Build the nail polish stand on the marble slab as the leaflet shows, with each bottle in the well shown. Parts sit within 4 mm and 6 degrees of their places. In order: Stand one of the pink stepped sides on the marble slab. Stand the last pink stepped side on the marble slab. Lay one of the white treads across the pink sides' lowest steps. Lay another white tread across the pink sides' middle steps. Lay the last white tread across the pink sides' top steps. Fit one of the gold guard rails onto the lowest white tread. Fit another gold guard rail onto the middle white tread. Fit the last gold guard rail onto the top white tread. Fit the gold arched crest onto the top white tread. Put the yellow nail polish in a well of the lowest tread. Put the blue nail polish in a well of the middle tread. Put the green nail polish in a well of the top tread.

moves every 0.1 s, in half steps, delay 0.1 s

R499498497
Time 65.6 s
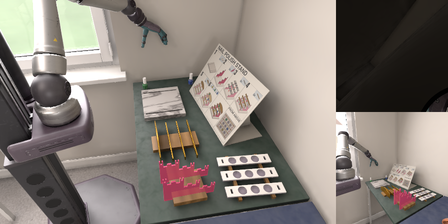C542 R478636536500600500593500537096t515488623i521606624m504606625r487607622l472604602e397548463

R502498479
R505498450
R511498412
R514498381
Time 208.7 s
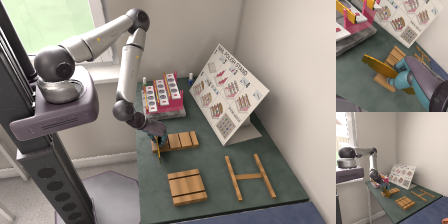C542 R483689414501600500598499521001t515536624i521553626m504553625r488550622l472551610e467585473

Rt501507498i500496499m500498500l500498500
hold
hold
hold
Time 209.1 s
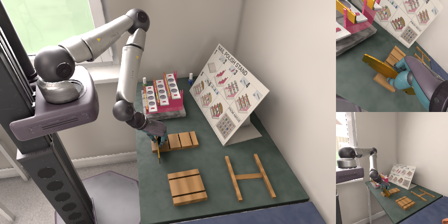C542 R483689414501600500598499521000t515537624i521553626m504552625r487551621l472549610e467585473

R499490497
R499480497
R499468497
R498456499
R500438500e479440505
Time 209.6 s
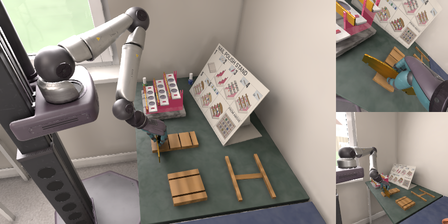C542 R483686414501600500598499521000t516537624i521553626m504552625r488551621l472549610e467581473

R502418505e465412506
R508396518e439376508
R514378536502498501500e407340507
R520376559
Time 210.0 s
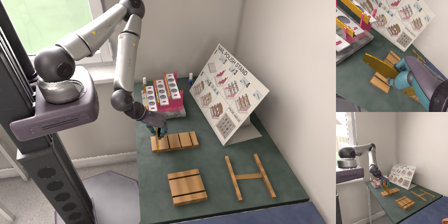C542 R484673416501600500598499522000t516537624i521553626m504552625r488551621l472549610e459563474

R525382579
R530398600500498500500
R535414615e338366464
R540434628500496500500e363400461
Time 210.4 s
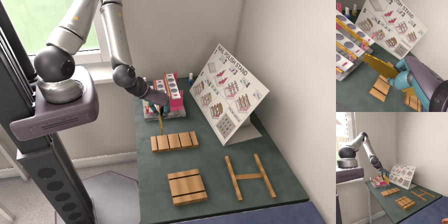C542 R488655429500600501597500523000t516537624i521553626m504552625r488551621l472549610e434537471

R544450635
R545466638
R546476640501498498500
R545488642501498498500
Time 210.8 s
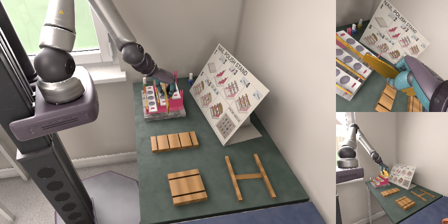C542 R495648450500600501597500524000t516537624i521553626m504552625r488551621l472549610e420527465

R546498645501496498500
R547510643
R548520635
R540526610500498500500t500506499m501498499
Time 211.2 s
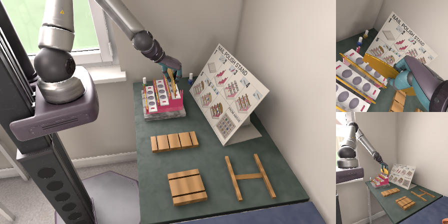C542 R501648470500600500597500526000t516537624i521553626m504552625r488551621l472549610e421526465

R532530582
R520522547
R512514524
hold
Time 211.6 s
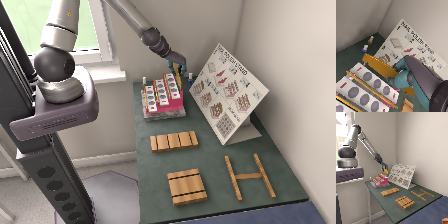C542 R507652485500600500596500526000t516537625i521553626m505552625r488551621l472549610e428530467

hold
hold
hold
hold
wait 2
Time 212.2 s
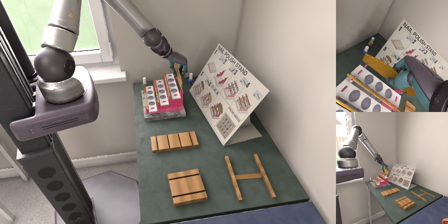C542 R508653487500600500596500527000t516537625i521553626m505552625r488551621l472549610e429531468

R499506497501500498500
R499512497501502496500
R501516498e475536542
R500516500503502497500e476536540
R501516498e483532532
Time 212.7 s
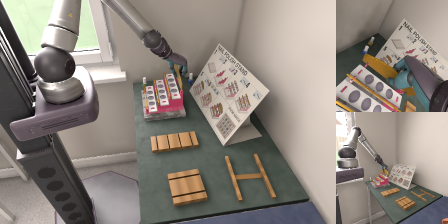C542 R508655487502600501597498526000t516537625i521553626m505552625r488551621l472549610e425536473

R499518497e490528526
R499516497e495522519
R501512498e499516514
R503508499e501512509
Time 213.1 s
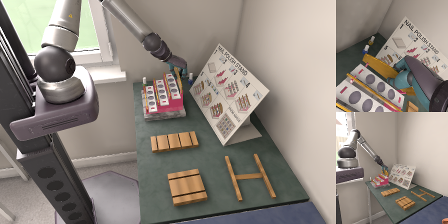C542 R508658487502600502597498526000t516537625i521553626m505552625r488551621l472549610e424540477

R503504497e505508504
R505502498e506504502
R505500498e506502500
R503502499e504504501
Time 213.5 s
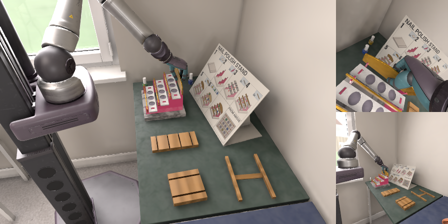C542 R509659487502600502597497525000t516537625i521553626m505552625r488551621l472549610e425541477

R499502497e499504504
R494502498e496506505
R493504497e493506506
R495508496e496510509
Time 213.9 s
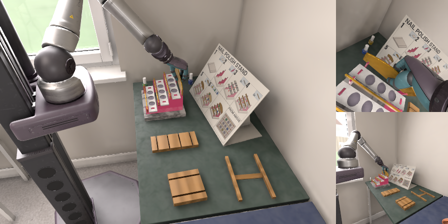C542 R509659487502600502597497525000t516537625i521553626m505552625r488550621l472549610e424541478

R499512497e500516511
R501516498e501520513
R501518498e499522514
Re500516511
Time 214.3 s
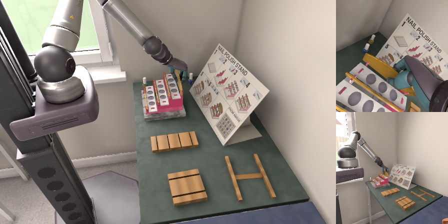C542 R509661487502600502597498526000t516537625i521553626m505552625r488550621l472549610e424544480

hold
hold
hold
hold
hold
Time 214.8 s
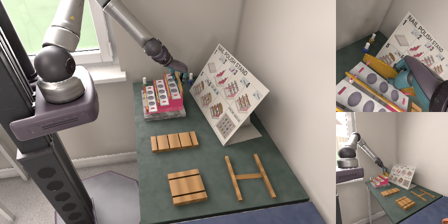C542 R509663487502600502597497526001t516537625i521554626m505552625r488550621l472549610e424545481

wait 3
R499500497t501505498i499497499
Rt500502500i500499500m500499500
Rt500499500i500501500m500501500r500501500l500501500
Rt500497500i500503500m500503500r500503500l500503500
Rt500495500i500506500m500505500r500506500l499505500
Rt500492500i500510500m500510500r500508500l500513500
Rt500496500i500507500r500509500
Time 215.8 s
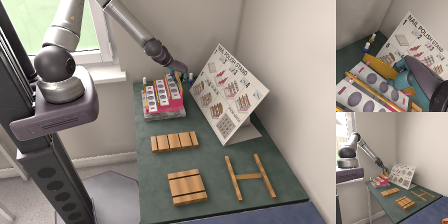C542 R509663487502600502597497526009t516533625i521558626m505556625r488555621l472553609e424545481

Ri500504499r500508500
Rl500505500
hold
hold
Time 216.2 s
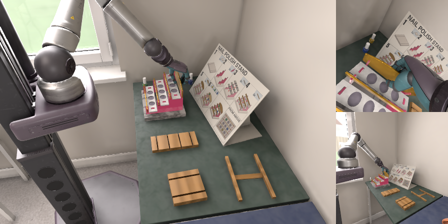C542 R509663487502600502597497526018t516530625i521563625m505563625r488564621l472564610e424545481

Rt499500500
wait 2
R499476497
R499452497
R499420497
R499402497
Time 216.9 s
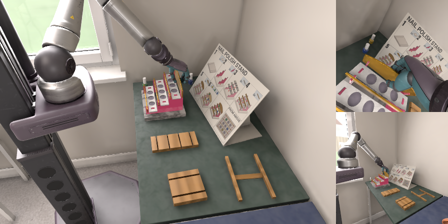C542 R509660487502600502597497525018t515530625i521564625m505563625r488564621l472566610e425542479

R499402497
R499418497
R499446497
R499472497
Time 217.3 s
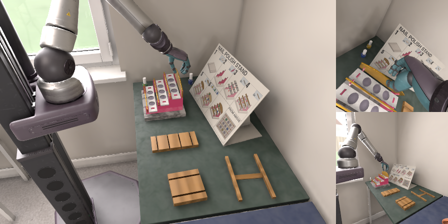C542 R509645487502600502597497525018t515530625i521564625m505563625r488564621l472566610e428525461

hold
hold
hold
hold
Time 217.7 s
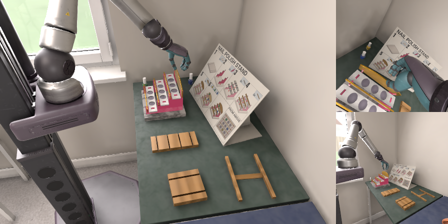C542 R509643487502600502597497526018t515530625i521564625m505563625r488564621l472566610e429524459

Rt500496501i500506502m499503501r500499500
Rt500483502i501519503m500514502r501488493l502495498
Rt500469501i502533501m501528502r502478476l506480487
Rt500465497i502533497m502534500r502478457l507473469
Rt500475496i502521496m502528498r502490457l504481459
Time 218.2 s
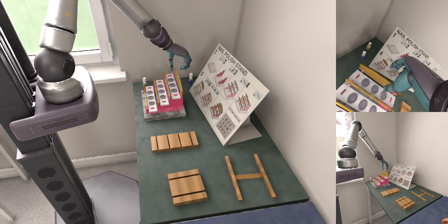C542 R509643487502600502597497526078t515501626i523597627m505591628r490541594l478544594e429524459

Rl501495469
Rr500501492l499502485
Ri500502499m500502499r500500498l501500496
R497498501t500505501i500494500m500495499r500500497l500500496
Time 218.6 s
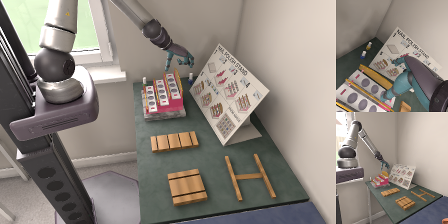C542 R509643487502600502597497526096t515488623i524604625m506606626r490540569l479539563e429524459

R485492522500496500500t500511502i500488501m500488500
R475488548500492500500t500515501i500489500m500488500
R485492582500484500500t500512500i500489500m500488500
R510500607500478500500t500509500i500489500m500488500
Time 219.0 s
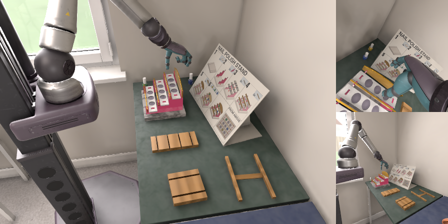C542 R506642493502600502596498529073t515503625i524590626m506592625r490540566l478539560e428523458

R545512616500474500500t500511500i500489500m500488500
R571522616500472500500t500511500i500489500m500488500
R587530607500472500500t500509500i500488500m500488500
R596536600500472500500t500509500i500489500m500488500
